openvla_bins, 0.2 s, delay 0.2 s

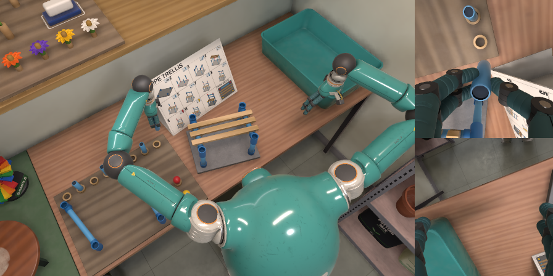R 457 -132 1194, 2 48 88, -96 25 -11, 126, tips 0 -75 146, 12 74 147, -12 74 147. L -223 -74 1267, 3 49 87, -27 -84 48, 11, tips 0 14 144, 12 -14 146, -12 -15 146. Base. Camera 2093, -3 -48 -88

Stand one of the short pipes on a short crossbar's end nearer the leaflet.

128 128 128 128 128 128 255 128 128 128 128 128 128 128 128 128 158 108 128 129 128 129 0 128 128 128 128 128 128 128 128 128 128 128 128
